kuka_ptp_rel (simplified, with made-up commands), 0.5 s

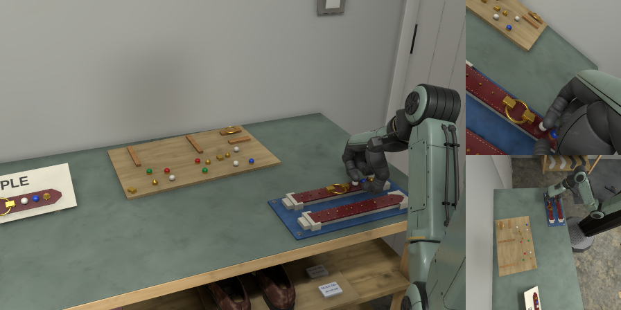R joints 49 7 127 18 -100 -21, 437 -295 877, 1 0 -100, 94 -34 1, 7, tips 22 37 128, 24 75 129, 8 52 89, -13 48 80. Torso joints 577. Base. Camera -10 431 1393, 68 -56 -48, -64 -77 -1

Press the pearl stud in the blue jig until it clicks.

PTP_REL {A1 -0.01, A2 0.35, A3 0.49, A4 0.04, A5 -0.78, A6 0.26}
GRIP(8.3)
SET_index({index_x -0.2, index_y 0.9, index_z 1.2})
